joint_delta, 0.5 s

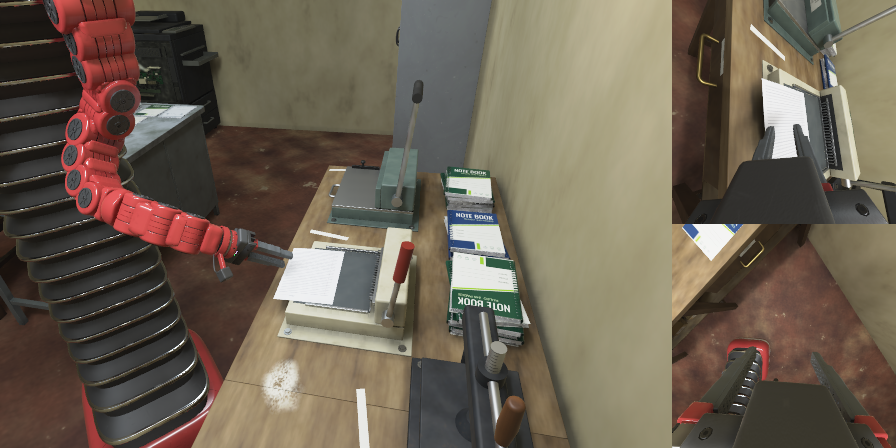R joints 71 34 -33 5 11 -38 -1, 621 -356 1169, 0 0 -100, 0 -100 0, 80. L joints 13 -5 -19 27 -86 -20 140, 390 387 882, 16 81 -56, 43 45 78, 26. Torso joints 828. Camera 1107 73 1495, -70 45 -55, 55 83 -2

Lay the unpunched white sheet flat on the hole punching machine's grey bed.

L546507525473501506578500
